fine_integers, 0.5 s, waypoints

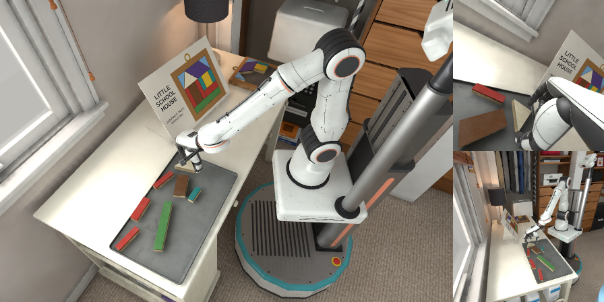R 528 -17 820, 0 0 -100, 65 -76 0, 49, tips 21 18 176, 22 115 178, 8 62 106, -14 57 94, -30 55 85. Base. Camera 388 651 1760, 0 -61 -79, -100 -3 3
52762,-1732,81986,-29471,-10820,-41,4940,2123,1759,17638,2155,11504,17802,846,6153,10556,-1429,5724,9367,-3025,5531,8452,0,0,0

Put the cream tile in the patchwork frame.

52784,-1754,80245,-29476,-10836,-64,4961,2118,1740,17637,2156,11521,17804,832,6178,10505,-1434,5733,9362,-2986,5523,8457,-2,-1,0
